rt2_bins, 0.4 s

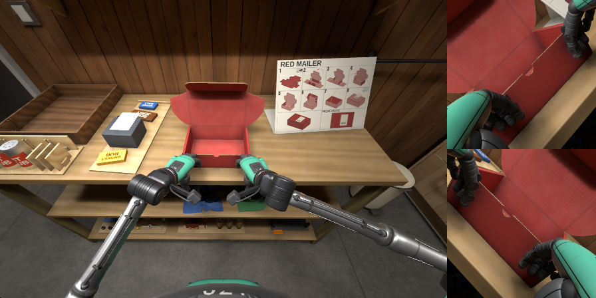R 439 -69 893, 28 8 -96, 92 26 29, 72, tips 15 3 125, 21 90 126, 4 90 125, -12 91 122, -28 92 108. L 442 104 894, 27 -9 -96, -90 32 -29, 72, tips 14 -3 125, 21 -90 126, 4 -90 126, -12 -90 122, -28 -91 109. Base. Head 0 45. Camera 97 -1 1402, 68 0 -73, 0 -100 0

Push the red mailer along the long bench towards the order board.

0 172 125 130 129 128 133 63 128 128 128 128 128 128 128 128 128 128 128 128 128 128 128 170 128 128 128 128 131 62 128 128 128 128 128 128 128 128 128 128 128 128 128 128 128 128 128 128 128 128
